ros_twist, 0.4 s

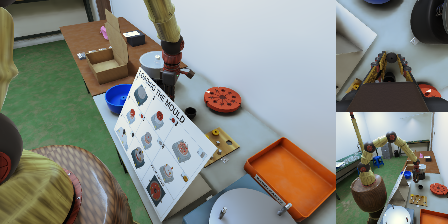R 592 204 57, -1 0 -100, 86 51 -1, 34. Base. Camera 141 -269 613, 49 54 -69, 74 -67 1

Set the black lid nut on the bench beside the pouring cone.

twist: {linear: {x: -0.001, y: 0.001, z: -0.065}, angular: {x: 0.00, y: 0.00, z: -0.12}}
gripper: {position: 0.000}
cmd_vel: {linear: {x: 0.000, y: 0.000}, angular: {z: 0.000}}
